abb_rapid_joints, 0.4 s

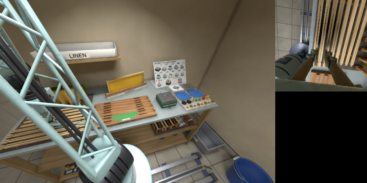R joints 47 14 137 -3 29 -44, 345 -351 105, -1 -2 -100, -1 -100 2, 25. Torso joints 35. Base. Head -106 37. Camera -43 127 629, -22 -77 -60, -96 27 0
MoveAbsJ [47.3,14.2,136.8,-2.6,28.9,-44.3], vmax, fine, tool0;
g_MoveTo 25.5;
Set_torso [35.3];
Set_base [0.0,0.0,0.0];
Set_head [-105.7,37.1];

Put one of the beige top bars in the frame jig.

MoveAbsJ [43.4,16.6,138.6,0.2,24.8,-42.9], vmax, fine, tool0;
Set_base [0.0,0.1,0.0];
